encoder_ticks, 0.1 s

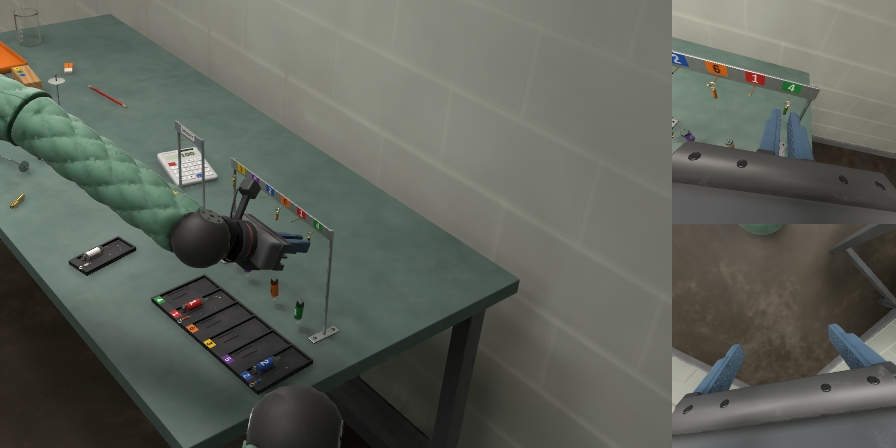R joints 110 28 -86 109 -69 97 -98, 641 24 213, 0 0 -100, 0 100 0, 110. L joints 17 118 -19 130 39 -65 -81, 624 658 200, 69 60 -40, 66 -75 0, 10. Torso joints 478. Camera 644 -521 998, 3 84 -54, 100 1 7
3302,2369,1072,3283,1265,3151,937,110,2244,3391,1829,3531,2490,1309,1125,10,478

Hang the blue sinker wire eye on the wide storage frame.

3302,2369,1072,3283,1265,3151,937,110,2186,3405,1912,3525,2619,1226,1133,10,478
